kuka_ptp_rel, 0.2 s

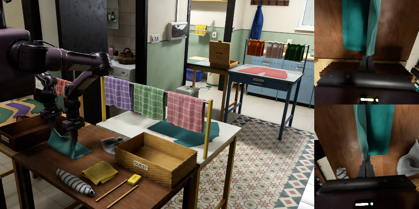R joints 80 8 -126 92 -53 -11 86, 363 -19 117, -1 0 -100, 100 -3 -1, 2. L joints 77 45 -122 103 -51 -18 53, 374 209 117, 1 0 -100, -100 4 -1, 2. Torso joints 933. Base. Camera -465 -1200 839, 75 57 -34, 61 -79 3

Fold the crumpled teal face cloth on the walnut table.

R: PTP_REL {A1 -0.46, A2 -0.32, A3 -0.04, A4 -2.77, A5 0.34, A6 1.25, A7 -1.48}
R: GRIP(0.0)
L: PTP_REL {A1 -0.40, A2 -1.69, A3 0.56, A4 -3.51, A5 0.25, A6 1.80, A7 -1.91}
L: GRIP(0.0)
